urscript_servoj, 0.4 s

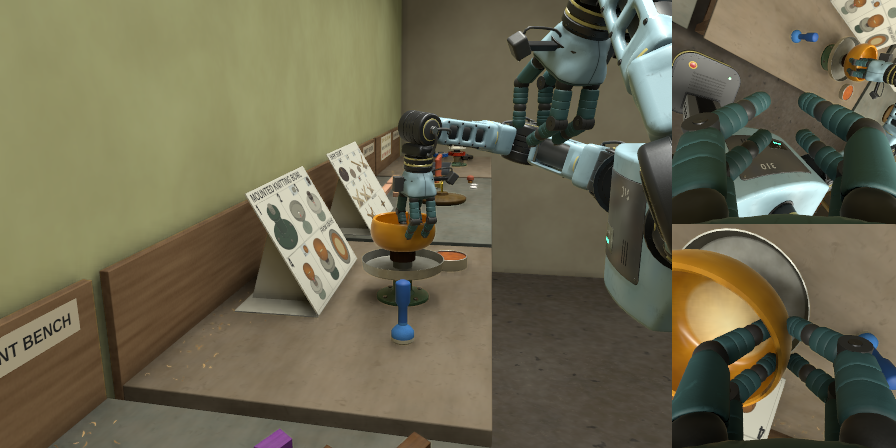R joints 106 61 -92 108 -84 100 108, 457 -274 173, 4 -7 -100, -48 87 -8, 4, tips 18 -12 130, 19 8 130, -19 9 130, -19 -11 131. L joints 130 63 -59 121 -42 98 20, 264 146 423, 27 -46 -85, 42 -74 53, 22, tips 18 19 131, 19 -19 132, -19 -19 131, -19 19 131. Torso joints 672. Camera 353 933 482, 22 -95 -23, -98 -22 -2
servoj([1.8485, 1.0579, -1.6101, 1.8791, -1.4606, 1.7454, 1.8892]) # right
rq_move(246) # right
set_thumb([0.018, -0.012, 0.130]) # right
set_index([0.019, 0.008, 0.130]) # right
set_middle([-0.019, 0.009, 0.130]) # right
set_ring([-0.019, -0.011, 0.131]) # right
servoj([2.2645, 1.1060, -1.0373, 2.1045, -0.7359, 1.7176, 0.3481]) # left
rq_move(206) # left
set_thumb([0.018, 0.019, 0.131]) # left
set_index([0.019, -0.019, 0.132]) # left
set_middle([-0.019, -0.019, 0.131]) # left
set_ring([-0.019, 0.019, 0.131]) # left
set_torso([0.672])

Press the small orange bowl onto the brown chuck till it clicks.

servoj([1.8948, 1.0130, -1.5738, 1.8391, -1.4144, 1.8125, 1.9023]) # right
rq_move(184) # right
set_thumb([0.018, -0.024, 0.131]) # right
set_index([0.019, 0.023, 0.131]) # right
set_middle([-0.019, 0.023, 0.131]) # right
set_ring([-0.019, -0.024, 0.131]) # right
servoj([2.2636, 1.1067, -1.0375, 2.1047, -0.7362, 1.7174, 0.3472]) # left
set_thumb([0.018, 0.020, 0.131]) # left
set_ring([-0.019, 0.020, 0.131]) # left
